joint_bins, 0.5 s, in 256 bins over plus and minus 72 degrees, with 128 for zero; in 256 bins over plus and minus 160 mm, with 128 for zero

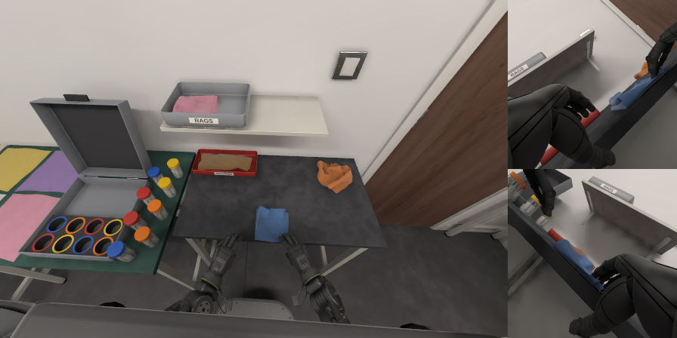R joints -28 6 -8 89 -43 27 38, 346 -97 -12, 60 33 -72, 64 34 69, 60, tips 13 3 105, 17 77 106, 3 75 105, -11 76 102, -23 75 92. L joints -21 29 -44 95 55 35 -42, 324 79 20, 69 -28 -67, -62 25 -74, 59, tips 13 -3 105, 18 -75 105, 3 -75 105, -11 -76 102, -23 -78 91. Torso joints 844. Base. Camera 126 5 709, 63 4 -78, 6 -100 0

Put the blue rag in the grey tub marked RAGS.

130 123 134 118 133 146 119 186 128 128 128 129 128 128 128 128 128 128 128 128 128 128 128 128 128 128 128 128 128 128 187 128 128 128 128 128 128 128 128 128 128 128 128 128 128 128 128 128 128 128
